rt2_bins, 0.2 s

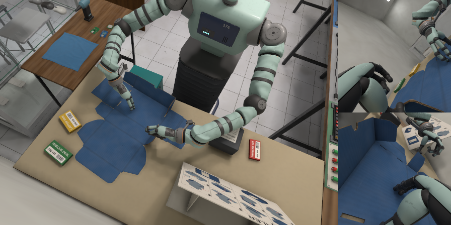R 527 -231 14, -3 3 -100, 42 91 2, 78, tips 13 -6 104, 18 84 106, 2 85 104. L 641 -30 79, 23 -59 -78, -29 72 -63, 28, tips 11 -12 90, 13 -69 92, 5 -36 62. Base. Camera 929 127 905, -45 -15 -88, -47 88 9

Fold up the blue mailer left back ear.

0 128 128 128 128 128 128 8 128 128 128 128 128 128 128 128 128 127 106 126 141 134 132 154 128 129 129 128 128 128 128 128 128 128 128 128
